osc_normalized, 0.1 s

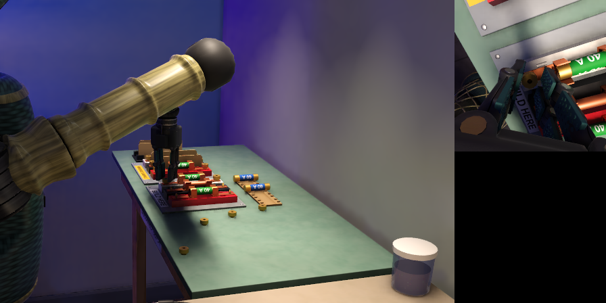R 615 316 58, 0 -1 -100, 74 -67 1, 26. Base. Camera -19 -1398 621, 42 87 -26, 90 -43 3

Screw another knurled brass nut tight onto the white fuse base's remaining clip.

[0.001, 0.000, 0.003, -0.002, 0.006, 0.317, 0.54, 0.000, 0.000, 0.000]
